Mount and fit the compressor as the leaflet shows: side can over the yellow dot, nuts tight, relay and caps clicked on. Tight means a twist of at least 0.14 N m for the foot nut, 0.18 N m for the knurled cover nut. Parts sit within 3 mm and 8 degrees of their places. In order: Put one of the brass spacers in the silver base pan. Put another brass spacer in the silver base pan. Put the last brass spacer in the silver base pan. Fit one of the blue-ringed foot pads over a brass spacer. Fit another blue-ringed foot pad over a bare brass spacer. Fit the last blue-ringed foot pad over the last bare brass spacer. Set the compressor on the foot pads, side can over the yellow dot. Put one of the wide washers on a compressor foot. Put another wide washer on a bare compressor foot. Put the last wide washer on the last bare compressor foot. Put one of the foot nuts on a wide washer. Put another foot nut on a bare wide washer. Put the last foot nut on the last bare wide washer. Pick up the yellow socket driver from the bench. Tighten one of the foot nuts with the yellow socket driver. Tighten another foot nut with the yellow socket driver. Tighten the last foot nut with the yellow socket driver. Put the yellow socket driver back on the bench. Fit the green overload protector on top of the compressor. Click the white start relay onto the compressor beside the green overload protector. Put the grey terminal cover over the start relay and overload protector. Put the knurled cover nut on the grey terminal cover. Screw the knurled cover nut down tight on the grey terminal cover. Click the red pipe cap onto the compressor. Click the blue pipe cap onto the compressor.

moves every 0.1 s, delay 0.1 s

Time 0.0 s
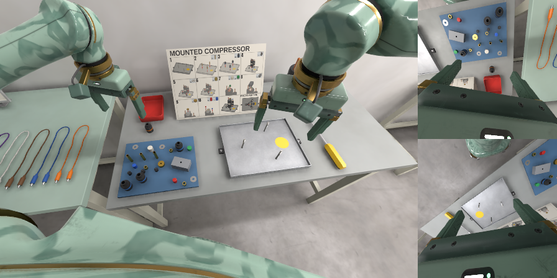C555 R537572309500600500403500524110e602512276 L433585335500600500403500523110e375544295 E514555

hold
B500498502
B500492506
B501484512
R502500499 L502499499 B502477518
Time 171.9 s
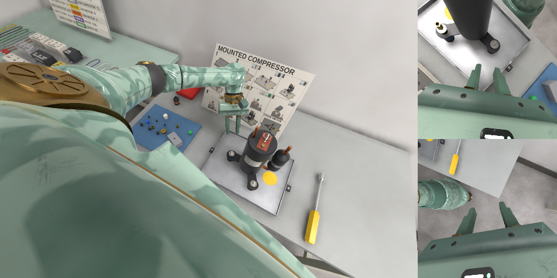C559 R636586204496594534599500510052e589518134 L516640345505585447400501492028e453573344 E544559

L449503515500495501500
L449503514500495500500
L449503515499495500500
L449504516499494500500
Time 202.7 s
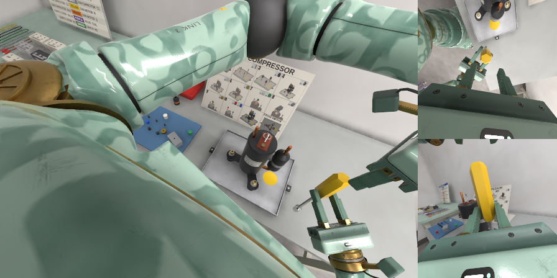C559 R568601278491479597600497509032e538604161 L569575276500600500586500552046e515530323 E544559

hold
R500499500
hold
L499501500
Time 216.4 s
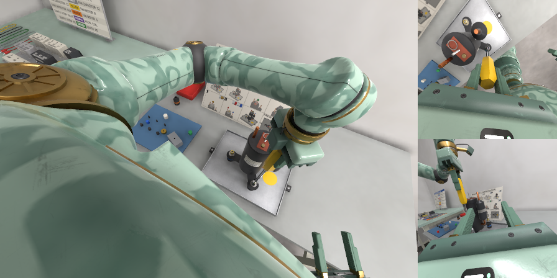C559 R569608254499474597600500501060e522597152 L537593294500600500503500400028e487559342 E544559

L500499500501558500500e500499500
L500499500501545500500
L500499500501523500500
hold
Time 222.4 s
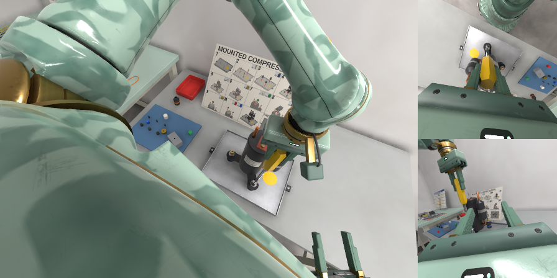C559 R569609254499474597600500501060e521597152 L537593294500600500408500539028e490508340 E544559

L500500500500557500500
L500500500500558500500
L500499500500558501500
L500499500500557501500
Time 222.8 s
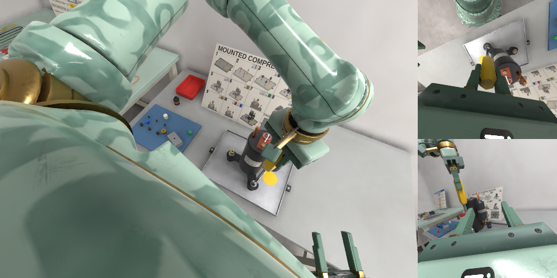C559 R569608254499474597600500501060e521597152 L537593294500600500466500594028e489516344 E544559

L499499500500557500500
L499500500500558500500e497522505
L500500500500558500500
L500500500500557500500
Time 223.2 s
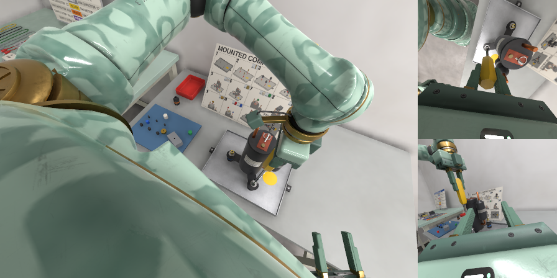C559 R569608254499474597600500501060e521597152 L537593294500600500547500588028e488524346 E544559

L500500499500557500500
L500499499501558500500e499520501
L500499499500558500500
L500499500500557500500
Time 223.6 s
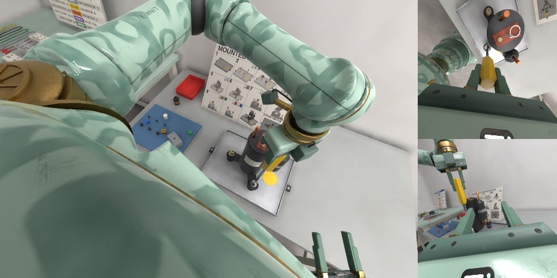C559 R569608254499474597600500501060e521597152 L537593294500600500597500524028e487532347 E544559

L500500500500557500500
L500500500500558500500e499521499
L500500499500558500500
L500500499500557500500
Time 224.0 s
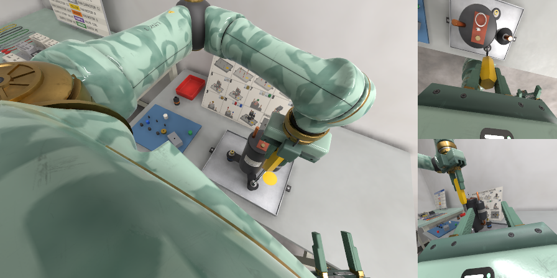C559 R569608254499474597600500501060e521597152 L537593294500600500583500444028e487540346 E544559

L500499499500557500500e499521497
L500499500500557500500
L500499500500557500500
L500500500500558500500e499521495
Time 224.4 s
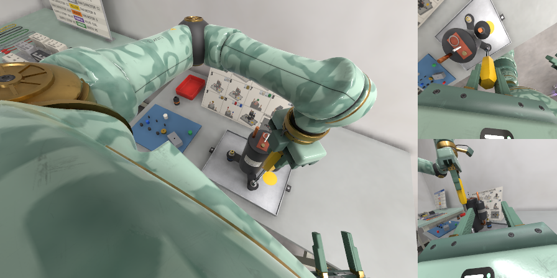C559 R569608254499474597600500501060e521597152 L537593294500600500514500401028e487548345 E544559

L500500500500558500500
L500500500500557500500
L500500500500557500500
L500500500501557500500
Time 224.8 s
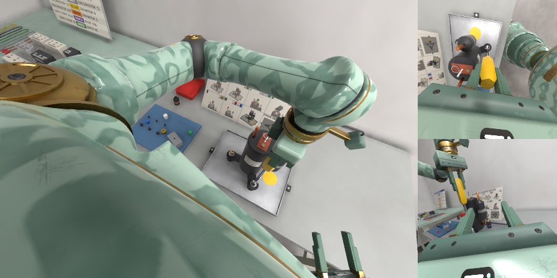C559 R569608254499474597600500501060e521597152 L537593294500600500444500417028e486556343 E544559

L500499500501557500500
L501499500500557500500
L501499500500558500500
L500499499500545499500
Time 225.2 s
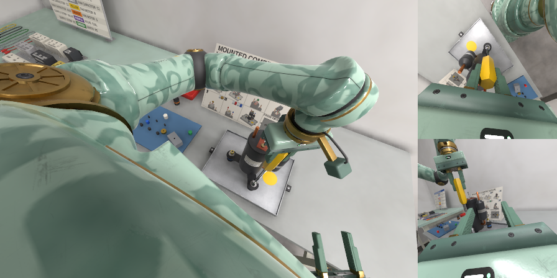C559 R569608254499474597600500501060e521597152 L537593294499600500400499496028e487562340 E544559

L500499499500523499500
hold
hold
hold
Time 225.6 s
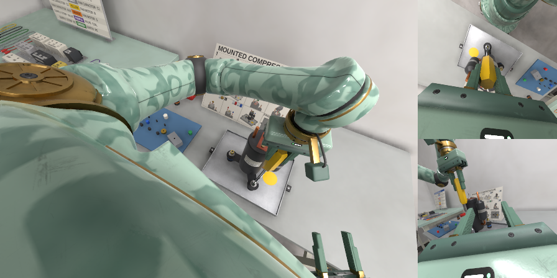C559 R569608254499474597600500501060e521597152 L537593294499600500404499527028e487565338 E544559

L500500499500499499517
hold
hold
L500499500
hold
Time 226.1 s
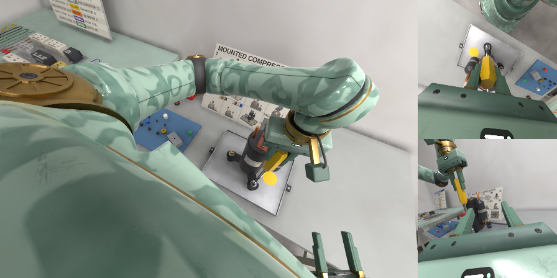C559 R569608254499474597600500501060e521597152 L537593294499600501404499526030e487565338 E544559

hold
L500500500499489500500
L500500500499468500500e499494503
L500500500500452500500
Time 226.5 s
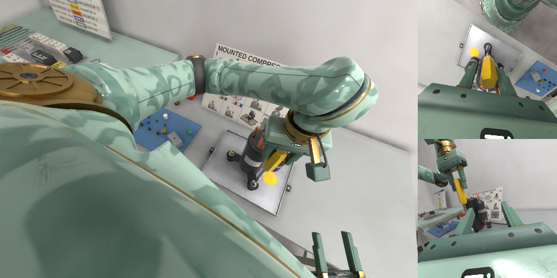C559 R569608254499474597600500501060e521597152 L537593294500600500402500521045e487565339 E544559

L499500500500447499500
L499499500500446499500e499484508
L500499500500446500500
L500500500500446500500
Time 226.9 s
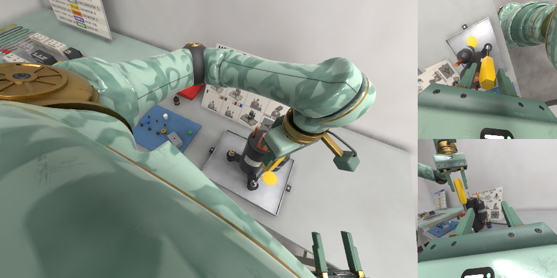C559 R569608254499474597600500501060e521597152 L537593294500600500413500450045e486559342 E544559

L500500500500446499500
L499499500500447499500e499484505
L499499500499446500500
L500499500499446500500
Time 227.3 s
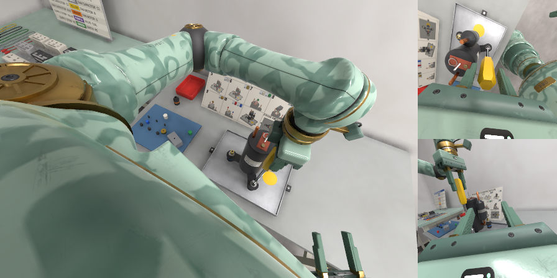C559 R569608254499474597600500501060e521597152 L537593294500600501474501403045e487551344 E544559

L500500500500446500500
L500499499500447500500e501483503
L500499500500447499500
L499499500500446499500
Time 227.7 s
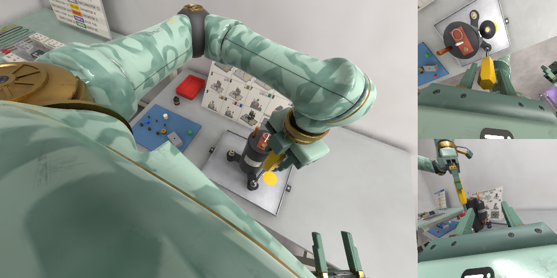C559 R569608254499474597600500501060e521597152 L537593294500600500550500413045e487543346 E544559

L499500500500446500500
L500500500500446500500
L500500500500446500500e501485500
L499499500500446500500
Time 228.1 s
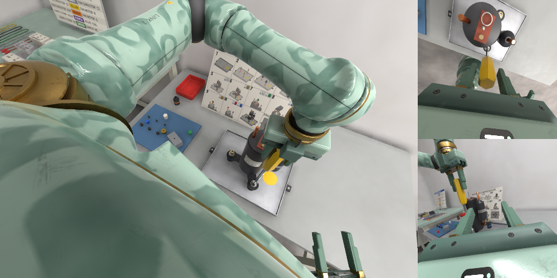C559 R569608254499474597600500501060e521597152 L537593294500600500594500465045e487535347 E544559

L499499500499446500500
L500499499500446500500
L500500500500446500500
L500500500500447499500e501485498
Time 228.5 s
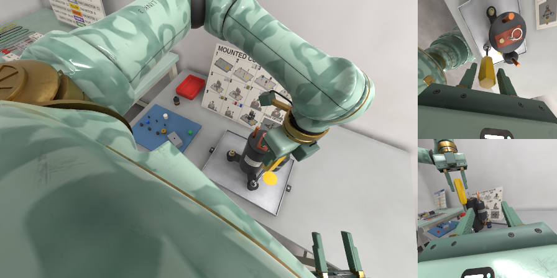C559 R569608254499474597600500501060e522597152 L537593294500600500586500550045e488527346 E544559

L500499500500447499500
L499499500500446500500
L500499500500446500500
L500500500500446500500
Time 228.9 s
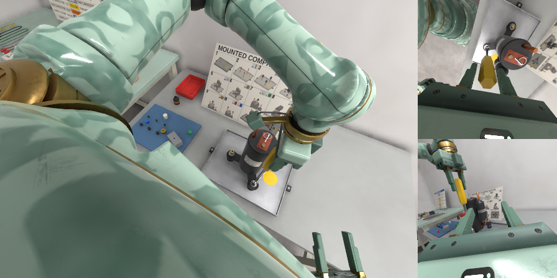C559 R569608254499474597600500501060e521597152 L537593294500600500526500597045e488519345 E544559

L499500500500446500500e502484495
L499499500500446500500
L500499500500446499500
L500500500500446499500
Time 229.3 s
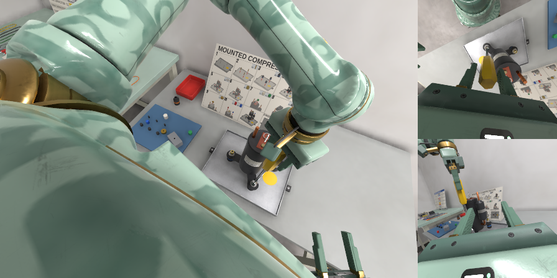C559 R569608254499474597600500501060e521597152 L537593294500600500450499586045e489513342 E544559

L500500499500446499500
L499499500500458500500
L499499500500479500500
hold
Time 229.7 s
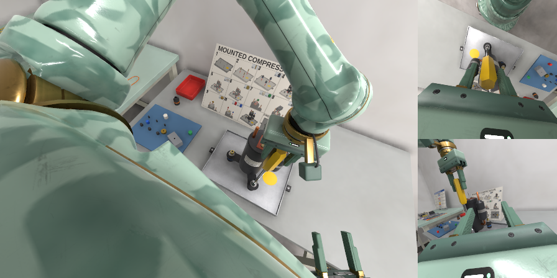C559 R569608254499474597600500501060e521597152 L537593294500600501405500531045e491505339 E544559

hold
hold
L500500500500500500497
hold
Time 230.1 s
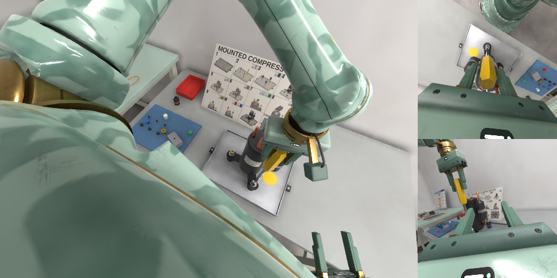C559 R569608254499474597600500501060e521597152 L537593294500600500404500526045e491504338 E544559

L500499500500500500497
L500499499500501500497
L500499499500501500497
L500500500500500500497
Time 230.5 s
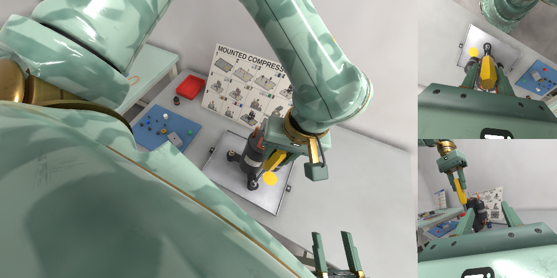C559 R569608254499474597600500501060e521597152 L537593294500600500404500527038e491504338 E544559

L500500500500500500497
L499500500500500500497
L499500500500500500497
L500500500500500500497
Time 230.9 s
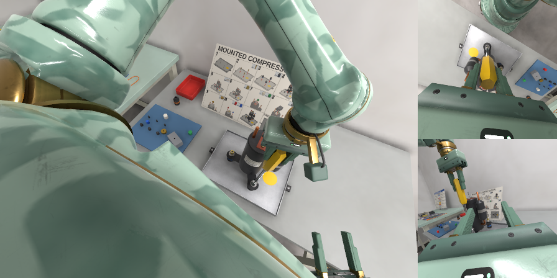C559 R569608254499474597600500501060e521597152 L537593294500600500404500527033e491504338 E544559

L500500500500500500497
L500499500500500500497
L500499500500500500497
hold
L499499500500500500497
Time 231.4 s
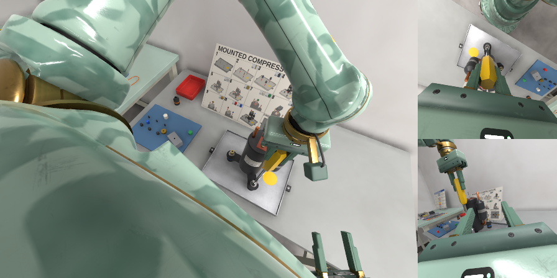C559 R569608254499474597600500501060e521597152 L537593294500600500404500527028e491504339 E544559

hold
L500499499500512500500
L500499499500534500500e497514508
L500499500500550500500
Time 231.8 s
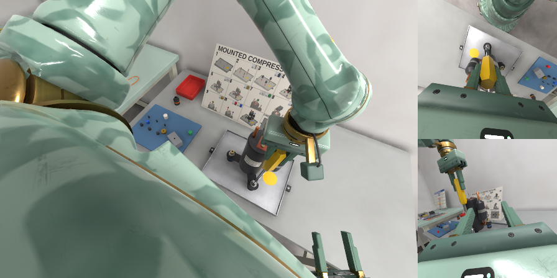C559 R569608254499474597600500501060e521597152 L537593294500600500408500539028e490505339 E544559

L500499500500556501500
L500499500500556501500
L499500499500556501500
L499500500500557500500
